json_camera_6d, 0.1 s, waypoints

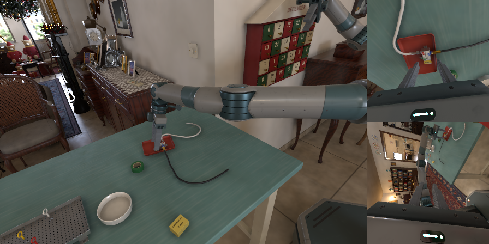R 539 -430 843, -54 75 -39, 36 62 70, 30. L -132 101 906, -16 88 44, 30 47 -83, 60. Camera 580, -9 -85 -51
{"right": {"position": [0.539, -0.430, 0.843], "rotation": [-0.762, -0.236, 0.604, 0.360, 0.621, 0.696], "gripper": 0.030}, "left": {"position": [-0.132, 0.101, 0.906], "rotation": [0.942, 0.000, 0.336, 0.297, 0.468, -0.833], "gripper": 0.060}}

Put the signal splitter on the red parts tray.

{"right": {"position": [0.539, -0.430, 0.842], "rotation": [-0.760, -0.240, 0.605, 0.363, 0.615, 0.700], "gripper": 0.030}, "left": {"position": [-0.129, 0.066, 0.888], "rotation": [0.942, -0.001, 0.337, 0.297, 0.473, -0.829], "gripper": 0.060}}
